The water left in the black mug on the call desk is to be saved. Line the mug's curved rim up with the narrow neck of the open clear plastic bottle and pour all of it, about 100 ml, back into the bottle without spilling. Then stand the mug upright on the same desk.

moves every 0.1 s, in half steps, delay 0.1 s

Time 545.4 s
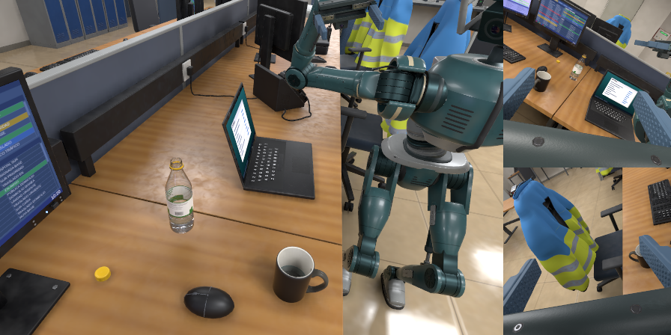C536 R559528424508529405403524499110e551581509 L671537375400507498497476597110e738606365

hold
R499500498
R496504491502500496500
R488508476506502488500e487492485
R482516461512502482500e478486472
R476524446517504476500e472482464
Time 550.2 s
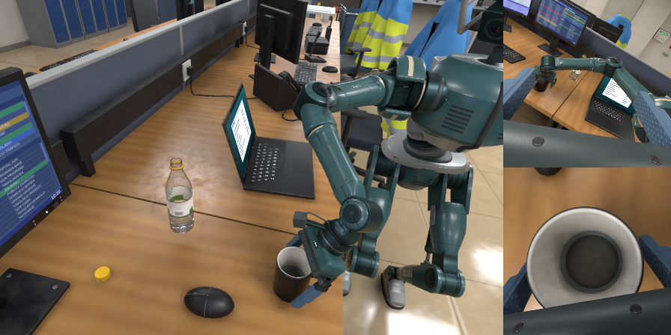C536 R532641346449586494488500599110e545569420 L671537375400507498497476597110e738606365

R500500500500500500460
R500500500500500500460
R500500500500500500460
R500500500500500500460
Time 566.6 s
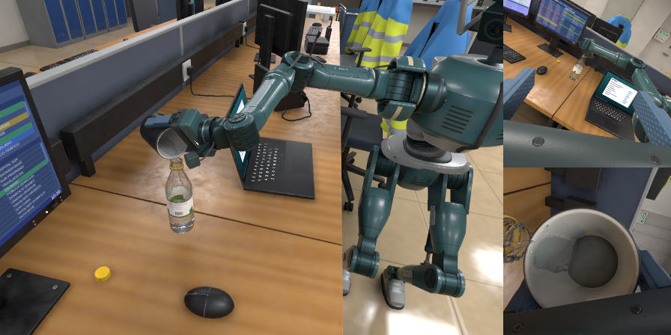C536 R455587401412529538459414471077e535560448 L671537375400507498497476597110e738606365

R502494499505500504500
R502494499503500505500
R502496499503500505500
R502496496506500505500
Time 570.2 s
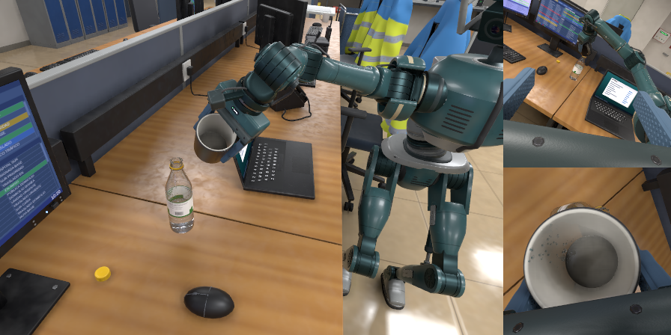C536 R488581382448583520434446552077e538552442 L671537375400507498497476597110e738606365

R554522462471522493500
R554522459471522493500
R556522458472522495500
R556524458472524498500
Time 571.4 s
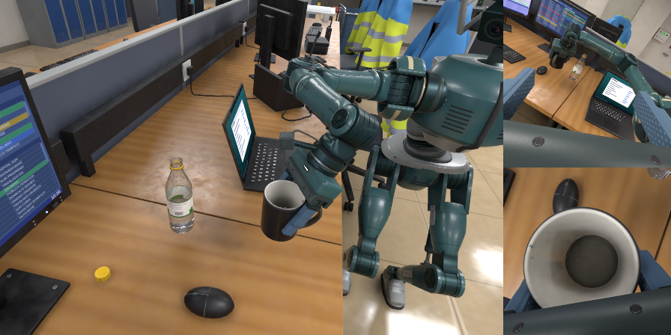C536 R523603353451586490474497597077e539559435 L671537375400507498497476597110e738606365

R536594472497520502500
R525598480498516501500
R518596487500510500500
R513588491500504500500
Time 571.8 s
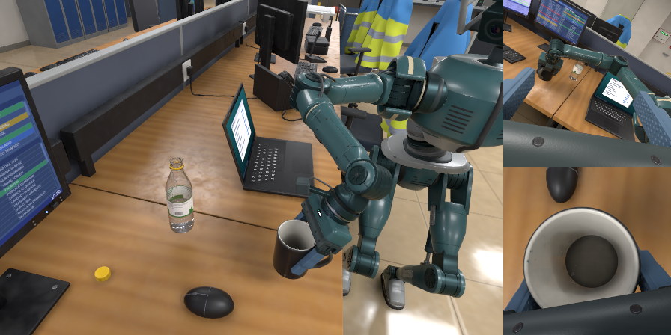C536 R530624347448585494488500599077e542565425 L671537375400507498497476597110e738606365

R508568494
R503546498
R502528499
R502520499
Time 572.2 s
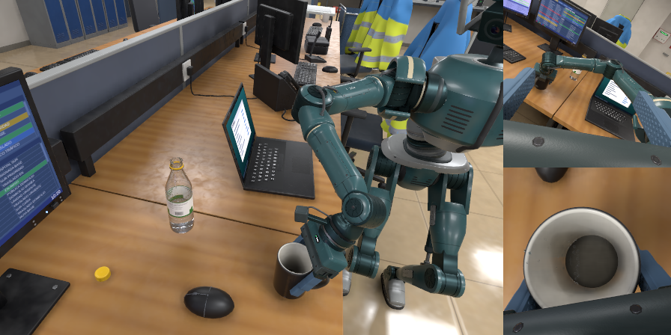C536 R532638346448585494489500599077e544572421 L671537375400507498497476597110e738606365

R501512502
R501506502
hold
hold
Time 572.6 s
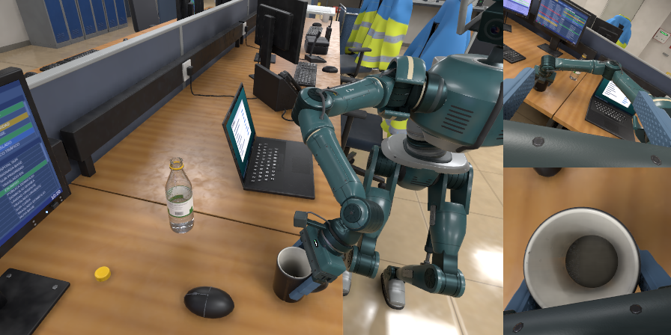C536 R532641346448586494489500599077e545573421 L671537375400507498497476597110e738606365

hold
R500498500499500498533
hold
R500500500500500500500
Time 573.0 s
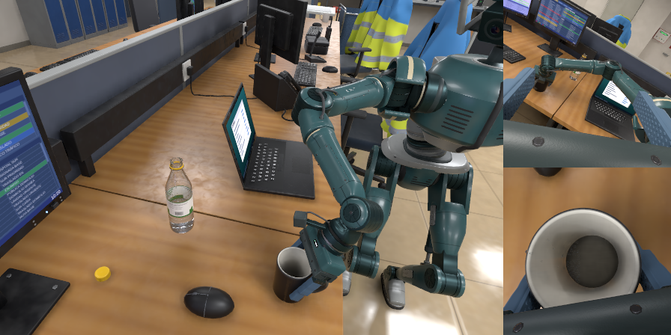C536 R532641346449586494489500599085e544573421 L671537375400507498497476597110e738606365

hold
hold
hold
hold
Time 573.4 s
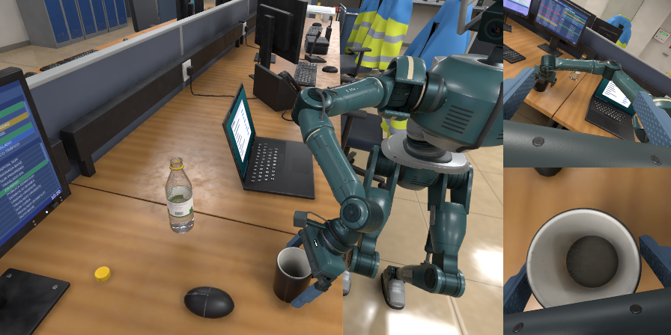C536 R532641346449586494489500599110e544573421 L671537375400507498497476597110e738606365

R503494500
R510484500
R521466502
R535450505e500472503
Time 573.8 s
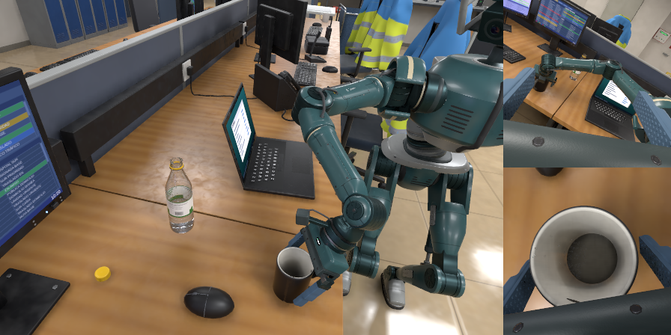C536 R534639346449586494489500599110e544573421 L671537375400507498497476597110e738606365

R545436505
R551428506
R548432505
R542442505
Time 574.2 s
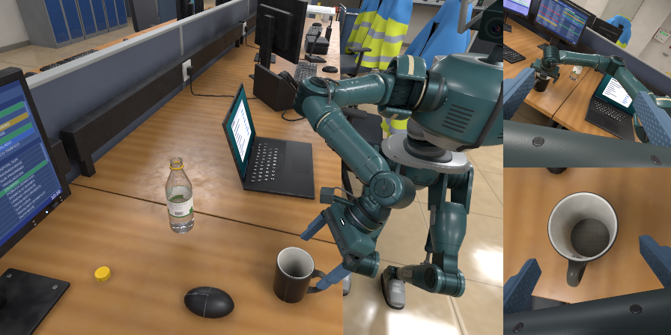C536 R543624347449586494489501599110e544567421 L671537375400507498497476597110e738606365

R531460503
R521474502
R511486502
hold
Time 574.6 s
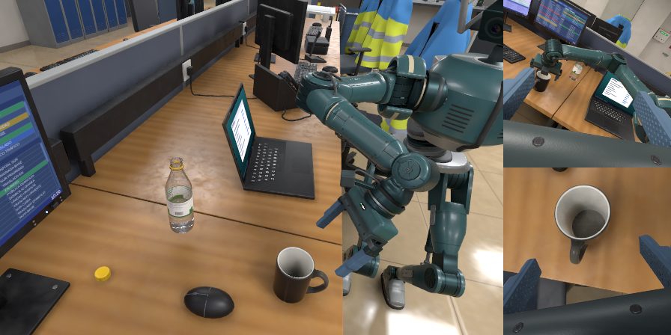C536 R550616348449586494489501599110e545563420 L671537375400507498497476597110e738606365

hold
hold
R500500500
hold
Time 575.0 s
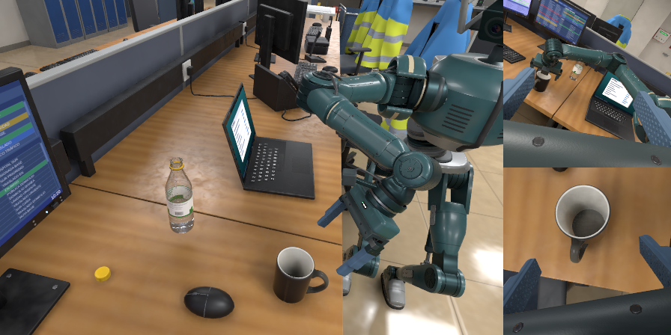C536 R550616348449586494489500599110e545563420 L671537375400507498497476597110e738606365

hold
hold
hold
hold
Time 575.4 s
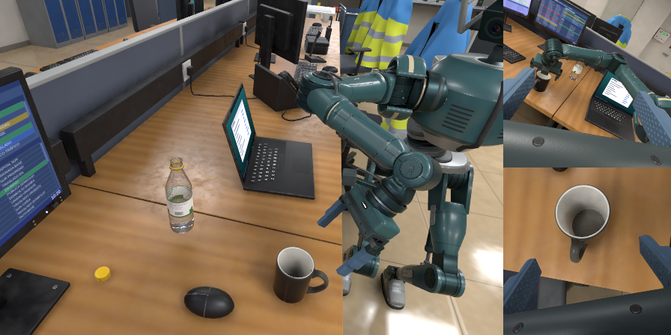C536 R550616348449586494489500599110e545563420 L671537375400507498497476597110e738606365

hold
hold
hold
hold
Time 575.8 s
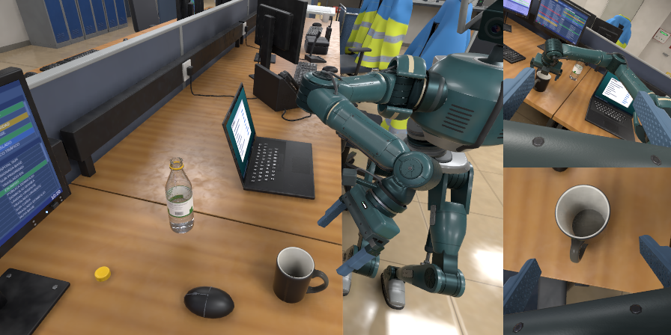C536 R550616348449586494489500599110e545563420 L671537375400507498497476597110e738606365

hold
hold
hold
hold
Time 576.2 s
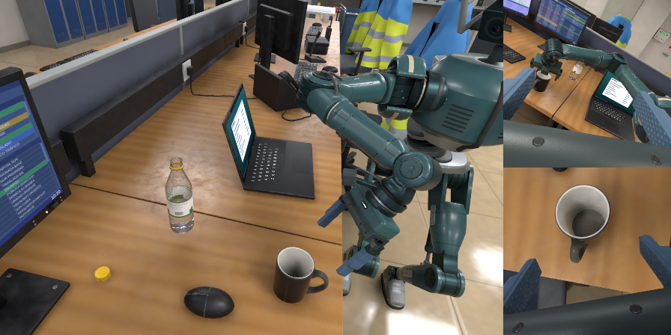C536 R550616348449586494489500599110e545563420 L671537375400507498497476597110e738606365

done
